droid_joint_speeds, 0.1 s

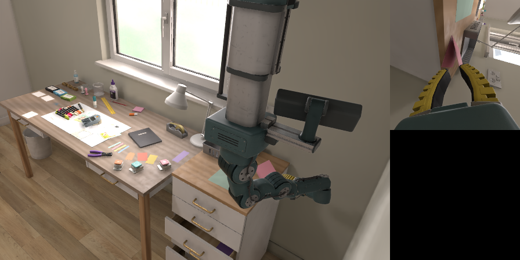R joints -63 20 51 12 71 -92 -37, 35 506 52, -88 35 -32, -43 -32 84, 24. Torso joints 348. Base. Camera 366 -778 1048, -50 70 -51, 79 60 5

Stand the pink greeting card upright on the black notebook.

[-0.02, -0.41, 0.33, 0.06, 0.36, 0.21, -0.06, 0.75, 0.000, 0.000, 0.000, 0.00]
